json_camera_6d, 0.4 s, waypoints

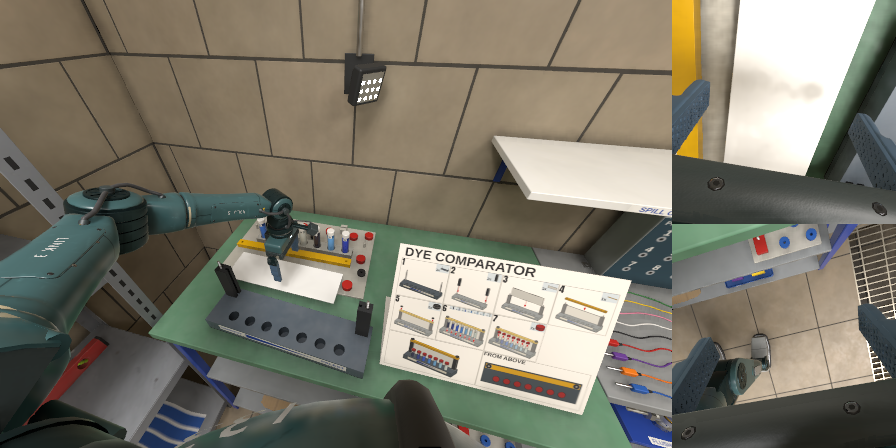R 400 449 359, 8 52 85, 96 19 -20, 110. L -145 111 724, -1 76 64, -28 62 -74, 110. Base. Head 15 40. Camera 1438, 0 -76 -64
{"right": {"position": [0.400, 0.449, 0.359], "rotation": [0.264, -0.836, 0.480, 0.961, 0.187, -0.203], "gripper": 0.110}, "left": {"position": [-0.145, 0.111, 0.724], "rotation": [0.961, 0.184, -0.205, -0.276, 0.618, -0.736], "gripper": 0.110}, "base": [0.000, 0.000, 0.000], "head": [0.262, 0.700]}

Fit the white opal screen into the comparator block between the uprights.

{"right": {"position": [0.400, 0.449, 0.359], "rotation": [0.256, -0.837, 0.484, 0.964, 0.181, -0.197], "gripper": 0.110}, "left": {"position": [-0.160, 0.141, 0.749], "rotation": [0.961, 0.185, -0.205, -0.276, 0.619, -0.735], "gripper": 0.110}, "base": [0.000, 0.000, 0.000], "head": [0.262, 0.701]}
